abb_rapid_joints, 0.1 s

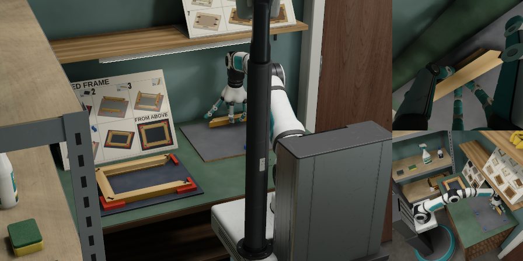R joints 11 59 47 1 68 169, 800 -139 35, 11 -1 -99, -99 0 -11, 29, tips 0 -23 146, 112 -37 129, 12 19 146, -12 19 146, -104 -34 137. Torso joints 600. Base. Camera -1056 694 976, 84 -31 -44, -35 -94 -2
MoveAbsJ [11.0,58.7,46.8,1.0,67.8,168.8], vmax, fine, tool0;
g_MoveTo 29.4;
Set_thumb [0.0,-23.1,146.1];
Set_index [111.6,-36.6,129.4];
Set_middle [12.3,18.8,146.0];
Set_ring [-12.2,19.0,145.8];
Set_little [-103.9,-33.9,136.9];
Set_torso [600.1];
Set_base [0.0,0.0,0.0];

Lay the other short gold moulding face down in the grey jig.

MoveAbsJ [10.0,53.5,54.8,1.5,65.2,165.1], vmax, fine, tool0;
g_MoveTo 14.7;
Set_thumb [0.0,-8.4,139.0];
Set_index [111.3,-36.6,129.7];
Set_middle [7.7,8.0,140.9];
Set_ring [-8.1,8.0,140.5];
Set_little [-108.9,-35.4,132.4];
Set_base [-0.1,0.1,0.0];
